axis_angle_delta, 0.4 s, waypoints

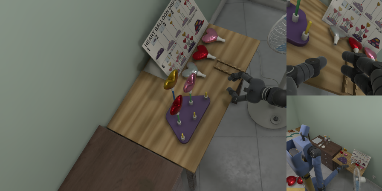R 654 -474 106, 85 -12 -52, 17 -86 48, 28, tips 0 -26 176, 15 24 178, -15 25 178. Base. Camera 434 237 1526, 35 -29 -89, -83 -54 -16

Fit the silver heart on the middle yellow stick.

position: 1.9 -5.4 1.0; rotation: 0.17 0.85 -0.49 17.6; gripper: 2.8; thumb: 0.0 0.0 0.1; index: 0.0 0.0 0.0; middle: 0.0 0.0 0.0
base: 0.0 0.1 0.0
